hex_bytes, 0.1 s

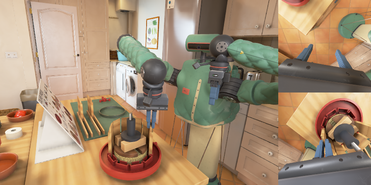R 51 300 594, 0 100 9, -100 0 2, 6. L 312 216 667, 0 100 0, 53 0 85, 76. Base. Camera 476, 1 28 96, 100 -2 0

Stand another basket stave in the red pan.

7D67FE83F7F98357F9FFF8068027FE8008008004FC800800800
